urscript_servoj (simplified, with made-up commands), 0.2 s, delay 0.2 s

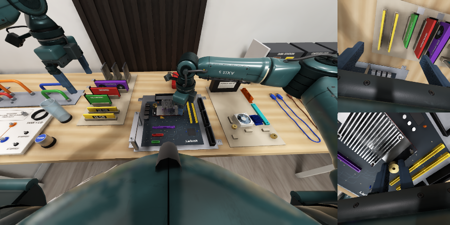R joints 89 25 -94 99 -91 86 13, 439 -60 45, 0 0 -100, 87 -48 0, 19. L joints 108 59 -92 96 101 -102 -50, 460 318 191, 0 0 -100, 100 3 0, 110. Torso joints 282. Base. Head 0 50. Camera 106 0 426, 64 0 -77, 0 -100 0
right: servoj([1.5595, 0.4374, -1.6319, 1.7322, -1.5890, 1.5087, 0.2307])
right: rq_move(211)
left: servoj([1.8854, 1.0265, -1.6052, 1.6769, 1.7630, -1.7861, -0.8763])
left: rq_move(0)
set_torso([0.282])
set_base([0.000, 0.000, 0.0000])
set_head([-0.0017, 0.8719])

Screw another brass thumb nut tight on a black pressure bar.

right: servoj([1.5521, 0.4361, -1.6222, 1.7293, -1.5932, 1.5216, 0.9503])
right: rq_move(226)
left: servoj([1.8863, 1.0259, -1.6047, 1.6765, 1.7636, -1.7869, -0.8762])
set_base([0.000, 0.000, -0.0002])
